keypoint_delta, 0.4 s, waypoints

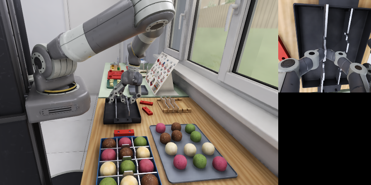R -41 377 814, -12 99 -3, -98 -13 -14, 0, tips 0 -11 175, 30 95 176, 0 9 177, -30 99 175. Base. Camera 462, 2 37 93, 100 -5 0

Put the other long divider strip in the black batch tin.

R500510500500500504500500504t500527485i500500500m500458471r500500500 B500500500
